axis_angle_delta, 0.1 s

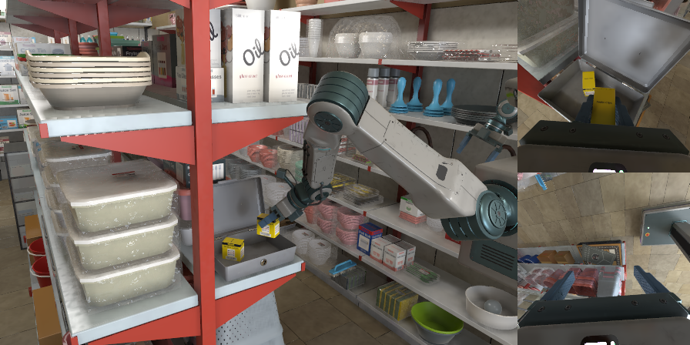R 442 -390 1313, 28 33 -90, -96 11 -26, 110. L 554 469 1196, 63 37 -68, 50 -86 0, 35. Camera -363 1070 1682, 81 -51 -29, -53 -85 2

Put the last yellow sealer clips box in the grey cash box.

right position: 0.2 0.0 -0.1
left position: 3.0 1.0 -3.9; rotation: 0.67 -0.73 0.10 0.6; gripper: 2.9
